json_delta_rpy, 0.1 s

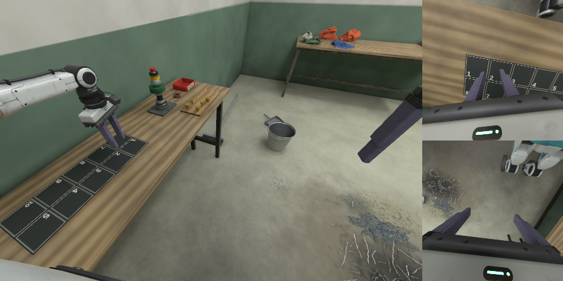R 399 -300 326, 0 0 -100, 0 100 0, 128. L 518 483 107, 0 0 -100, -99 -12 0, 42. Base. Camera 150 17 549, 70 15 -70, 21 -98 0

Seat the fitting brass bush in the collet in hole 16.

{"right": {"position": {"x": -0.1, "y": -0.3, "z": 0.2}}, "base": {"forward": 31.2, "left": -0.4, "turn_left": -1.8}}
